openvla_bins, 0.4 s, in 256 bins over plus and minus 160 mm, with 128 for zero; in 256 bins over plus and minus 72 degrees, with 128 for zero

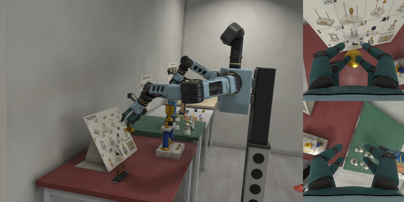R 140 -74 2145, -42 84 33, -7 -39 92, 48, tips 19 -32 131, 19 32 131, -19 33 131, -19 -33 131. L -123 107 1635, -56 73 40, 49 -9 86, 38, tips 19 27 131, 19 -27 131, -19 -13 133, -19 13 133. Base. Camera 587, 6 -99 -14

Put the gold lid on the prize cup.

128 128 128 128 128 128 111 128 128 128 128 128 128 128 128 128 128 128 128 167 83 175 127 143 131 88 128 128 128 128 128 128 128 128 128 128 128 128 128 128 128
